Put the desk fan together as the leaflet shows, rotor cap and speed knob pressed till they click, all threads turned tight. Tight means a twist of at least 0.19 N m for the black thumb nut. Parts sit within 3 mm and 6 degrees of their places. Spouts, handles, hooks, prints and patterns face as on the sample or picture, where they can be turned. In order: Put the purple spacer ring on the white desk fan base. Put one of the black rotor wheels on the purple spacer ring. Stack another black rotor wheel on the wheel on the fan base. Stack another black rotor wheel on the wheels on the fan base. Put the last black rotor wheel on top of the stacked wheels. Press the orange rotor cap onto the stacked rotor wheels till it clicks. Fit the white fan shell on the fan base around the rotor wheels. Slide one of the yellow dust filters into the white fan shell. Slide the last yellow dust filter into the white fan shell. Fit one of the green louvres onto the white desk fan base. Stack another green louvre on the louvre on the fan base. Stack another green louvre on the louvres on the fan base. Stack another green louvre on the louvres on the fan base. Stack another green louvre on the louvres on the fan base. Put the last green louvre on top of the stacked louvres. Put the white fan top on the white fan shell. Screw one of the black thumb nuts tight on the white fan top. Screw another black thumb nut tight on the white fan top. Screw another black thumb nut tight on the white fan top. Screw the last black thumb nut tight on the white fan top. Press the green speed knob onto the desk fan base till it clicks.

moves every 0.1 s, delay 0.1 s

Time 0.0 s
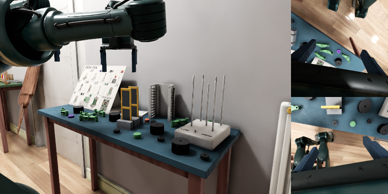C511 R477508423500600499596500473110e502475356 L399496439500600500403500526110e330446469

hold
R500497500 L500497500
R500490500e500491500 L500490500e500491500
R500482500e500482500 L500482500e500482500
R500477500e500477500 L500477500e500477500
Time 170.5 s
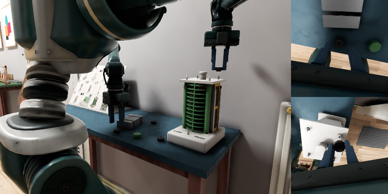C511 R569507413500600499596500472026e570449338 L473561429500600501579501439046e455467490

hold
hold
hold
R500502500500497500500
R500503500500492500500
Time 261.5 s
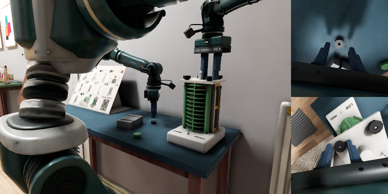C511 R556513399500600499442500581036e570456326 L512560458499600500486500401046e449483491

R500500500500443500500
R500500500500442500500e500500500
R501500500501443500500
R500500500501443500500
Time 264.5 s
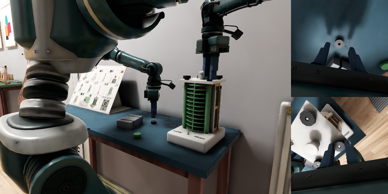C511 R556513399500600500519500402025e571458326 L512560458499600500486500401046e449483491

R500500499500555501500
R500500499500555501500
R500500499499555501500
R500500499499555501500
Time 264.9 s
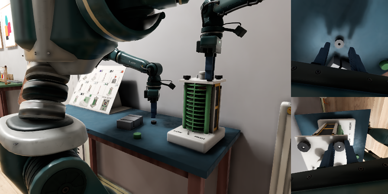C511 R556513399500600500442500419025e570457325 L512561458499600500486500401046e449483491

R500500499499555501500
R500500499499554501500e500496500
R500500499500555501500
R500500499500555501500
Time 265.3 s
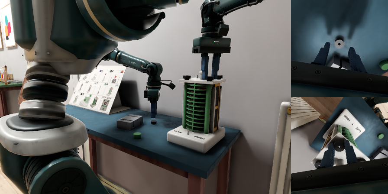C511 R556513399500600500401500486025e570457326 L512560458499600500486500401046e449483491

R500500499500555501500
R499500499500555501500
R499500499500552501500e499495500
R499500499500540501500
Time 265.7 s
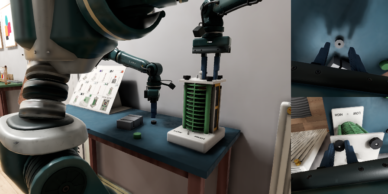C511 R556513399501600500422501562025e571456326 L512561458499600500486500401046e449483491

R499499499500528501500
R499499499500522501500
R499499499500521501500
R499499499500521501500
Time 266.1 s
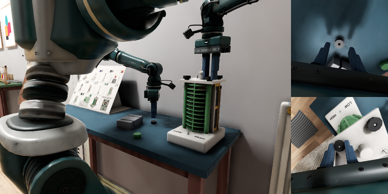C511 R556513399501600499460501591025e570455326 L512561458499600500486500401046e449483491

R499499499500521501500
R499499499500521501500
R499499499500521501500
R499499499500521500500
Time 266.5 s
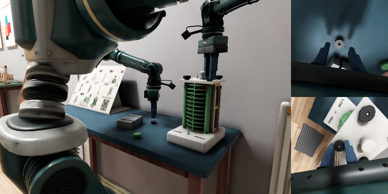C511 R556513399500600499489501599025e570455326 L512561458499600500486500401046e449483491

R499499499500521500500
R499499499500521500500
R500500500500498500500
hold
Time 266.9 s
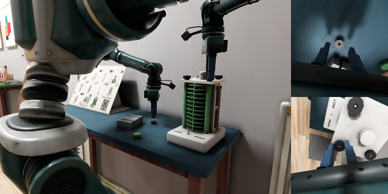C511 R556513399500600499520500598025e570455326 L512561458499600500486500401046e449483491

hold
R500500500500500500504
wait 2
R500500500500502500500
R500500500500504500500
R500500500500504500500
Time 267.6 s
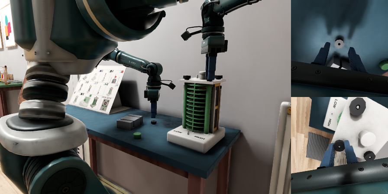C511 R556513399500600499511501599024e570455326 L512560458499600500486500401046e449483491

R500500500500503500500
hold
hold
R500500500500501500511 L500510501
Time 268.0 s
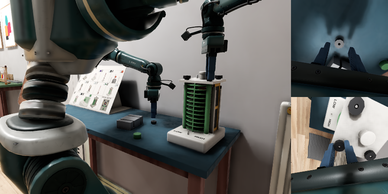C511 R556513399500600499514501599024e570455326 L512560458499600500486500401046e449483491

L500519501
L500521500
L500516500501499499500
L500509500
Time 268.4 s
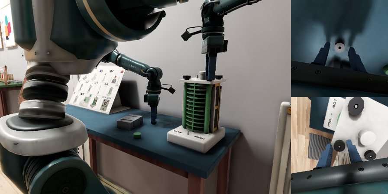C511 R556513399500600499515501599035e570455326 L512567458499600500486500401046e449486490

L500503500500500500500
hold
hold
L500499500500500500460
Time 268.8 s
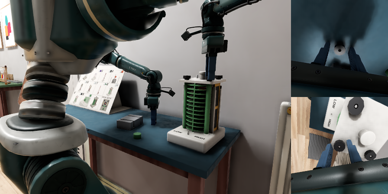C511 R556513399500600499515501599035e570455326 L511569458499600501487501401046e449488489

L501499500500500500460
L501500500500500500460
hold
hold
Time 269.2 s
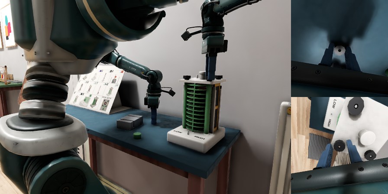C511 R556513399500600499515501599035e570455326 L512569458499600501487501401026e449488489

hold
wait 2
R500488499500497500500 L500488500500497500500
R503475498500491500500 L500473500500492500500
R512469492500479500500 L503458499500481500500
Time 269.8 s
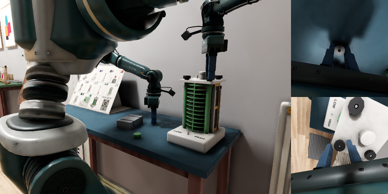C511 R556512399500600499514501599035e570455326 L512567458499600501488501401024e449487489

R520472486500467500500 L505452496500471500500
R524478482500461500500e495497482 L509450494500464500500
R525484482500459500500e495499482 L512454492500462500500
R525488483500458500500e495500483 L515458491500460500500
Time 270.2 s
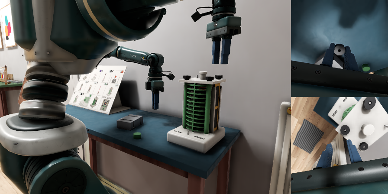C511 R563500394500600500472500596035e569453320 L514548457500600501526501404024e449479491

R524490483500458500500 L516462489500460501500e517484493
R524492483500458500500 L518465488499459501500e519484491
R525493483500458499500 L521467487500458500500e520485489
R526495482500458499500 L522470485500459500500e521487487
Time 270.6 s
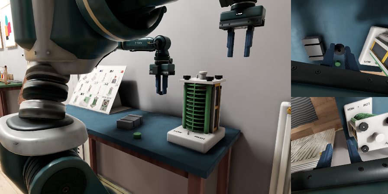C511 R574495387499600499421500562035e567453313 L521531452499600500576501435024e456472489

R527496481500458499500 L524471484500459500500e522485485
R529501480500459500500 L525472483500459500500
R529506480499461500500 L527473482500459500500
R520512485499471499500 L529474481500460500500
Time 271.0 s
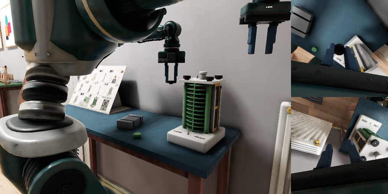C511 R585494378500600499400500506035e565456309 L531518445499600500599501490024e466466482

R511514492500482499500 L532474479500461499500
R504509497500491500500 L535475477500462499500
L536479476500465500500
L528492481500474500500
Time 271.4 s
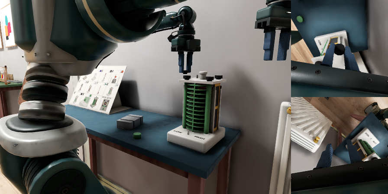C511 R591499374500600499403499475035e564458306 L544507436500600500589501546024e478460470

L517504489501485499500
L507507497500494499500
L502503500
L500501500500500500500
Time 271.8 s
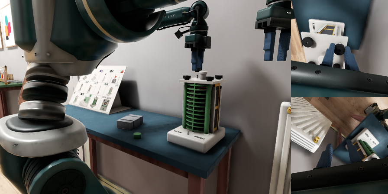C511 R591499374500600498403499475035e564458306 L553506431500600500574500568024e484459460

L500500500
hold
L500500500500499500500
L500501500500495500500
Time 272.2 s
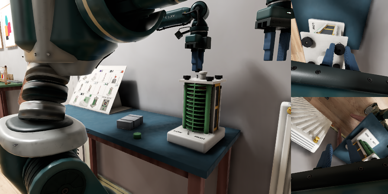C511 R591499374500600499403499475035e564458306 L553506431500600500574500568024e484459460

L501502500500491500500
L501503499499489500500
L501503499499489500500
L500503500500493500500
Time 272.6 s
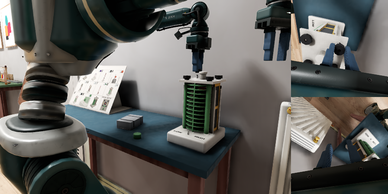C511 R591499374500600499403499475035e564458306 L553507431500600500566501576024e484459459

L500504500
L500505500
L500506500
L500506500
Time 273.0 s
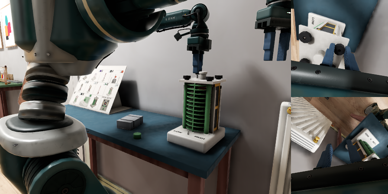C511 R591499374500600499403499475035e564458306 L553508431500600500561500580024e484460459

L501507500
L500506500
L500504500
hold
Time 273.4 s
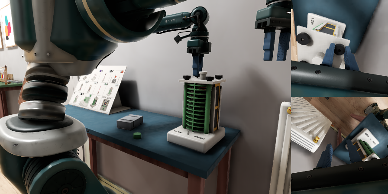C511 R591499374500600499403499475035e564458306 L553511431499600500561501579024e484461460

L501501500
hold
hold
L501501500500512500500
L501501500500530500500
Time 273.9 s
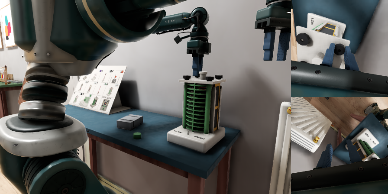C511 R591499374500600499403499475035e564458306 L553511431499600500562501578024e484461460

L501501500500543499500
L501501500500548499500
L501501500500549499500
L501502500500548499500
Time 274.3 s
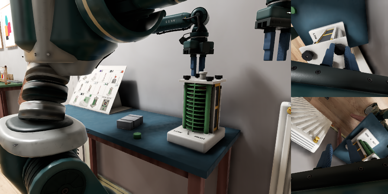C511 R591499374500600499403499475035e565458306 L553511431499600500596501528024e484461460

L501502500500547499500
L500501500500548499500
L500501500500547499500
L500501500499548499500
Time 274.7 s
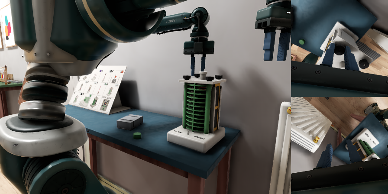C511 R591499374500600499403499475035e565458306 L553511431499600500592501460024e484461459

L500501500499549499500
L500501500499549499500
L500501501499549499500
L500501501499548499500
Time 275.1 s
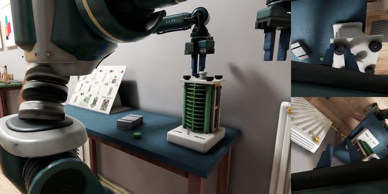C511 R591499374500600499403499475035e565458306 L553511431499600500544500410024e485461459

L500501501499547499500
L500501501499547499500
L500501501499548499500
L500501501499548500500
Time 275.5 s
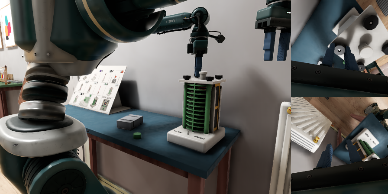C511 R591499374500600499403499475035e564458306 L553511431499600500477500403024e485461459

L500501501499549500500
L500502501499549499500
L500502501499548500500
L500501501500547500500
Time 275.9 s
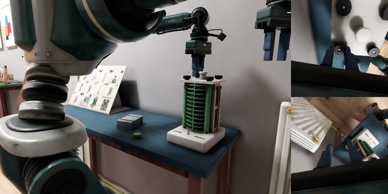C511 R591499374500600499403499475035e564458306 L553511430500600500419500442024e484462459

L500501502500546500500
L500501502500548500500
L500501502500549500500
L501502501500548500500
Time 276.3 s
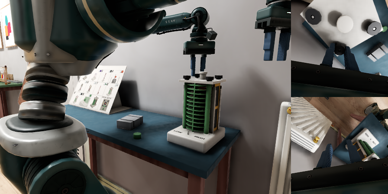C511 R591499374500600499403499475035e564458306 L553511430499600500400499507024e484462459

L501502501500547499500
L501501501500547499500
L501501501500547500500
L501501501500547499500
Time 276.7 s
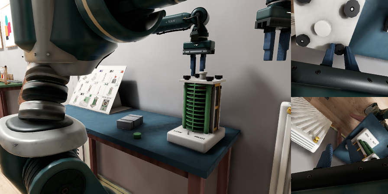C511 R591499374500600499403499475035e564458306 L553511430499600500428500569024e484462459

L501501501500548499500
L501501501500549500500
L501502501500549499500
L501502501499547499500
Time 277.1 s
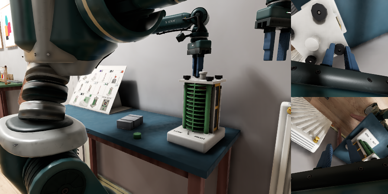C511 R591499374500600499403499475035e564458306 L553511431499600500490500600024e484462459

L501501501500535500500
L501501501500517500500
hold
hold
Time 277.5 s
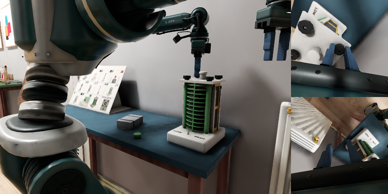C511 R591499374500600499403499475035e564458306 L553511431499600500530500595024e484462460

L500500500
hold
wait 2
L500500500500500500512
hold
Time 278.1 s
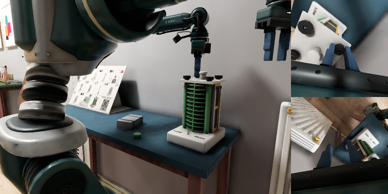C511 R591499374500600499403499475035e564458306 L553511431499600500530500595024e484462460

hold
hold
L500500500500498500500
L501501500499487500500
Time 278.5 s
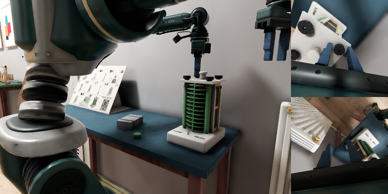C511 R591499374500600499403499475035e564458306 L553511431499600500530500595036e484462460

L501501500499472500500
L501501500500457500500
L500500500500447500500
L500500500500443500500
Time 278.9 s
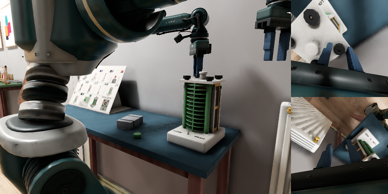C511 R591499374500600499403499475035e564458306 L553512431500600499492501600036e484462460

L500500500500441501500
L500500500500440501500
L500500500500440500500
L500500500500440500500
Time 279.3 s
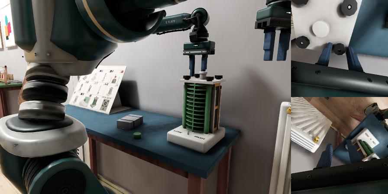C511 R591499374500600499403499475035e564458306 L553512431499600500420500559036e484461459

L501500500500441500500
L501500500500441500500
L500500500500440500500
L500500501499441500500
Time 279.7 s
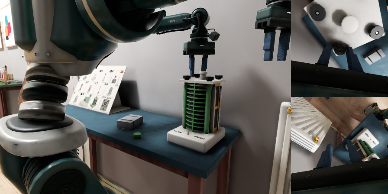C511 R591499374500600499403499475035e564458306 L554512431500600500403500476036e484461459

L500500501499441500500
L500500500500441501500
L500500500500440501500
L500500500500440500500
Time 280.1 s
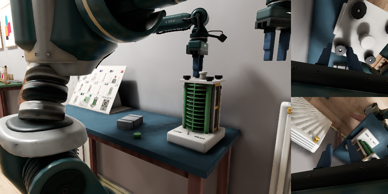C511 R591499374500600499403499475035e564458306 L553511431500600499456499410036e484461460

L499500500500441500500
L499500500500441501500
L500500500500440501500
L500500500500440500500
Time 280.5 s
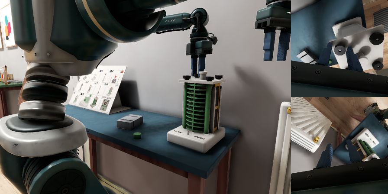C511 R591499374500600499403499475035e564458306 L553511431500600499541500409036e484460460

L500500500500440500500
L500500500500441501500
L500500500500440501500
L500500500500441500500
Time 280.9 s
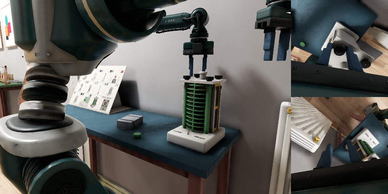C511 R591499374500600499403499475035e564458306 L553511431500600499596500474036e484459460

L500500500500442500500
L499500500500456500500
L500501499500473500500
L500501500500487500500
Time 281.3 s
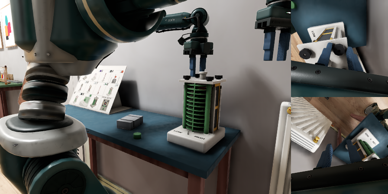C511 R591499374500600499403499475035e564458306 L553511431500600500587500550036e484458460

hold
hold
hold
L500500500500500500483
